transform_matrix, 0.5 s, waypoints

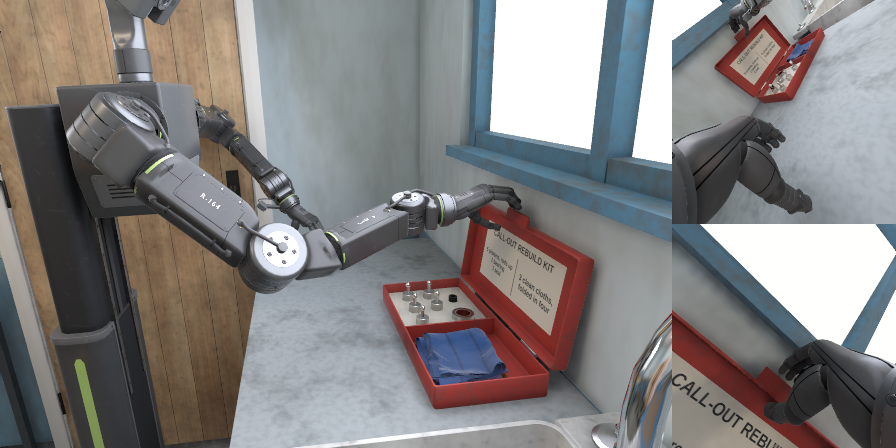R 751 -103 261, 82 0 -57, 57 0 82, 40, tips 12 13 105, 18 66 105, 3 66 105, -11 66 102, -23 68 92. L 359 279 97, 4 -3 -100, -82 57 -6, 72, tips 13 3 104, 17 -82 105, 4 -82 105, -10 -82 102, -24 -82 89. Base. Camera 348 -926 514, 8 96 -28, 99 -9 -5
right matrix: -0.003 0.574 0.819 0.751 1.000 0.003 0.002 -0.103 -0.002 0.819 -0.574 0.261; gripper: 0.040; thumb: 0.012 0.013 0.105; index: 0.018 0.066 0.105; middle: 0.003 0.066 0.105; ring: -0.011 0.066 0.102; little: -0.023 0.068 0.092
left matrix: -0.569 -0.821 0.044 0.359 -0.822 0.568 -0.033 0.279 0.002 -0.055 -0.998 0.097; gripper: 0.072; thumb: 0.013 0.003 0.104; index: 0.017 -0.082 0.105; middle: 0.004 -0.082 0.105; ring: -0.010 -0.082 0.102; little: -0.024 -0.082 0.089
base: 0.000 0.000 0.000

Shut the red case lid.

right matrix: -0.003 0.634 0.773 0.765 1.000 0.005 -0.001 -0.103 -0.004 0.773 -0.634 0.257; thumb: 0.013 0.013 0.104; middle: 0.003 0.065 0.105
left gripper: 0.073; thumb: 0.013 0.003 0.105; middle: 0.004 -0.081 0.105; little: -0.023 -0.083 0.089
